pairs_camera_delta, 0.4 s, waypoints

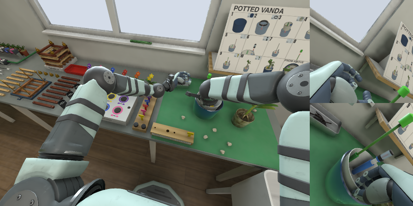R 264 15 657, 1 63 78, 65 -60 48, 0, tips 12 35 104, 20 45 105, 4 46 105, -8 34 51. L 192 -131 655, 100 5 2, -3 75 -66, 13, tips 14 -21 91, 14 -58 92, 5 -37 62, -8 -34 55. Base. Head 15 51. Camera 1446, 0 -62 -78

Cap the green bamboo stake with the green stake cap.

R: position x=-3 y=-4 z=+3 rotation rx=-0.1 ry=+5.2 rz=+6.6 thumb thumb_x=+3 thumb_y=+19 thumb_z=-9 index index_x=-2 index_y=-9 index_z=-4 middle middle_x=+0 middle_y=-9 middle_z=-4 ring ring_x=+0 ring_y=+1 ring_z=-3 | L: position x=+0 y=+0 z=+0 rotation rx=+0.0 ry=+0.0 rz=+0.1 thumb thumb_x=+0 thumb_y=+0 thumb_z=+0 index index_x=+0 index_y=+0 index_z=+0 middle middle_x=+0 middle_y=+0 middle_z=+0 ring ring_x=+0 ring_y=+0 ring_z=-1 | base forward=+0 left=+0 turn_left=+0.0
